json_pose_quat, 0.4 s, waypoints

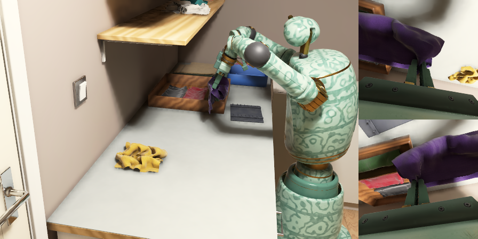R 513 -72 200, 40 0 -92, 0 100 0, 4. L 511 77 198, 39 -1 -92, 0 100 -1, 8. Base. Camera 389 1757 740, 15 -91 -39, -98 -18 3
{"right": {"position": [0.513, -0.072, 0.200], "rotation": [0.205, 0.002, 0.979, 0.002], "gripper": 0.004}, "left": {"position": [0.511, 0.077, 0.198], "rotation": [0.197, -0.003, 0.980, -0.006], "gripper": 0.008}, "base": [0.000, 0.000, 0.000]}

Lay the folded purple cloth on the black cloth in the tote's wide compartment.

{"right": {"rotation": [0.205, 0.002, 0.979, 0.001]}, "left": {"position": [0.511, 0.078, 0.198], "gripper": 0.006}, "base": [0.001, -0.098, 0.002]}
